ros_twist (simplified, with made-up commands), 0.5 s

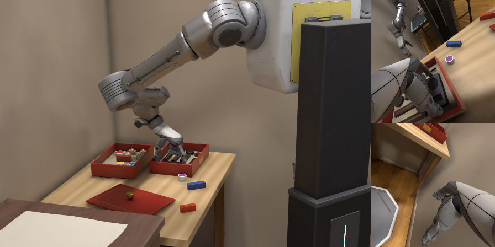R 224 -245 766, -12 -6 -99, 93 35 -13, 104, tips 9 -10 133, 25 112 135, 7 113 135, -11 113 131. L 488 208 832, 3 3 -100, 69 72 4, 61, tips 10 1 134, 17 -103 136, 7 -49 67, -11 -47 60. Base. Camera -1106 1040 1519, 83 -47 -29, -50 -87 -2

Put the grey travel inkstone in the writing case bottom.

right_twist: {linear: {x: 0.000, y: 0.000, z: 0.000}, angular: {x: 0.00, y: 0.00, z: 0.00}}
right_gripper: {position: 0.104}
right_thumb: {thumb_x: 0.000, thumb_y: 0.000, thumb_z: 0.000}
right_index: {index_x: 0.000, index_y: 0.000, index_z: 0.000}
right_middle: {middle_x: 0.000, middle_y: 0.000, middle_z: 0.000}
right_ring: {ring_x: 0.000, ring_y: 0.000, ring_z: 0.000}
left_twist: {linear: {x: -0.004, y: 0.002, z: 0.077}, angular: {x: 0.00, y: 0.00, z: 0.01}}
left_gripper: {position: 0.062}
left_thumb: {thumb_x: 0.000, thumb_y: 0.000, thumb_z: 0.000}
left_index: {index_x: 0.000, index_y: 0.000, index_z: 0.000}
left_middle: {middle_x: 0.000, middle_y: 0.000, middle_z: 0.000}
left_ring: {ring_x: 0.000, ring_y: 0.000, ring_z: 0.000}
cmd_vel: {linear: {x: 0.000, y: 0.000}, angular: {z: 0.000}}
